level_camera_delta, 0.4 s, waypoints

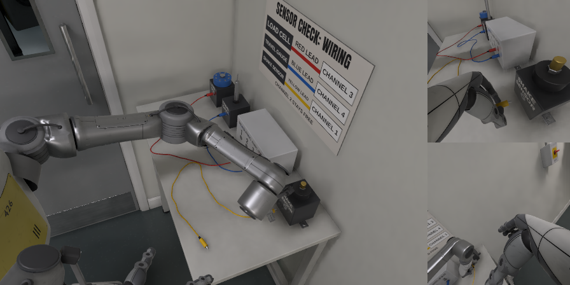R -68 565 237, 41 50 76, 87 5 -50, 104, tips 9 -10 133, 25 112 135, 7 113 135, -11 113 131. L 169 847 524, 44 90 -7, 36 -24 -90, 0, tips 18 -40 122, 19 -63 123, 7 -49 68, -11 -46 60. Camera 894, 0 71 70, 100 0 0

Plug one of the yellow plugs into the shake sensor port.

R500500500 L505499502500500500501t502480492i504518490m500501501r500500500
